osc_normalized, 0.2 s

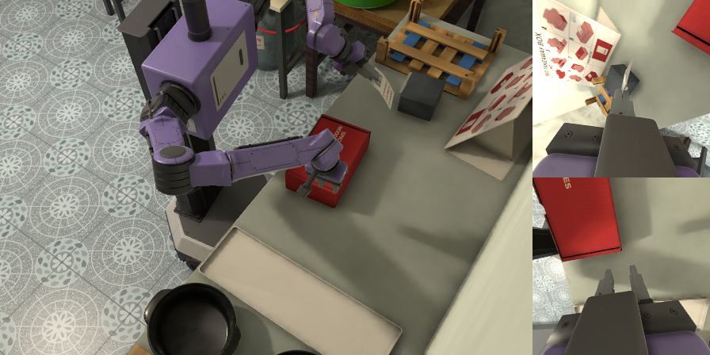R 512 -179 173, 4 20 -98, 100 -4 3, 30. L 489 207 200, 68 25 -69, -67 -17 -73, 0. Base. Camera 778 -924 1387, -29 48 -83, 89 45 -6

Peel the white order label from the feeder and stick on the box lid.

[0.000, 0.000, 0.000, 0.000, 0.000, 0.000, 0.35, -0.058, -0.296, -0.003, 0.018, 0.030, -0.061, 1.00, 0.000, 0.000, 0.000]
